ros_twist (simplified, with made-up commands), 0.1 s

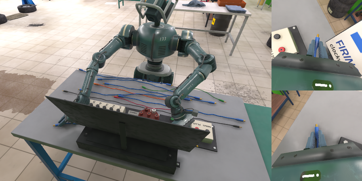R 711 -425 20, 41 -63 -66, -82 -57 3, 13. L 673 309 102, 41 58 -71, 82 -57 1, 14. Base. Camera 1157 161 779, -73 -20 -65, -27 96 1

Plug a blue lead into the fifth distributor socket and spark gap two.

right_twist: {linear: {x: -0.012, y: -0.001, z: -0.010}, angular: {x: 0.00, y: 0.00, z: 0.00}}
right_gripper: {position: 0.000}
left_twist: {linear: {x: 0.000, y: 0.000, z: 0.000}, angular: {x: 0.00, y: 0.00, z: 0.00}}
left_gripper: {position: 0.000}
cmd_vel: {linear: {x: 0.000, y: 0.000}, angular: {z: 0.00}}
